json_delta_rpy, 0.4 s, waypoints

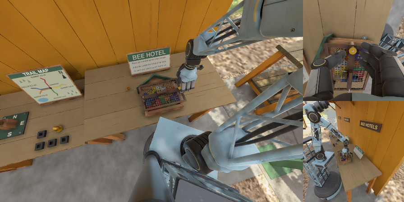R 432 161 167, -4 -3 -100, -80 -60 5, 42, tips 0 -35 176, 30 29 178, 0 30 178, -30 29 178. Base. Camera -4 224 760, 39 14 -91, 34 -94 0

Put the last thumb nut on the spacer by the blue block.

{"arm": {"position": {"x": 1.2, "y": 11.9, "z": 5.4}, "rotation": {"roll": 0.0, "pitch": 0.1, "yaw": 2.0}, "grip": 0.25, "thumb": {"thumb_x": 0.0, "thumb_y": 3.1, "thumb_z": 0.0}, "index": {"index_x": 0.0, "index_y": 0.3, "index_z": 0.0}, "middle": {"middle_x": 0.0, "middle_y": -0.3, "middle_z": 0.1}, "ring": {"ring_x": 0.0, "ring_y": 0.1, "ring_z": -0.1}}, "base": {"forward": 0.1, "left": 0.0, "turn_left": 0.0}}
